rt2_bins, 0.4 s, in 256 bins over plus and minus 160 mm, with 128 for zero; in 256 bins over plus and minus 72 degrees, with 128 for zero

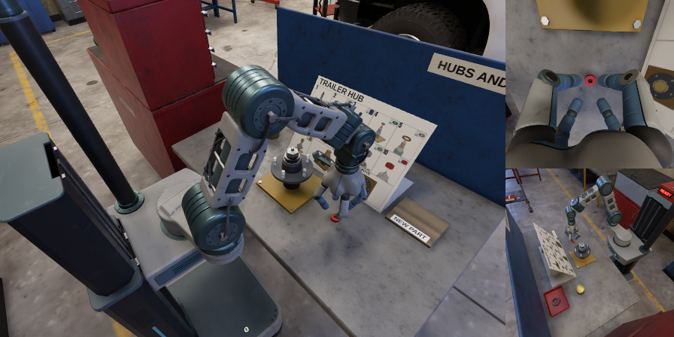R 438 -227 70, -1 1 -100, 76 -65 -1, 47, tips 0 -33 158, 33 0 157, 0 33 157, -33 0 158. Base. Camera -17 -520 742, 37 61 -70, 81 -58 -8

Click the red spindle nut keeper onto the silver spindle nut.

0 128 128 108 127 128 135 180 128 128 128 128 128 128 128 128 128 128 128 128 128 128 128
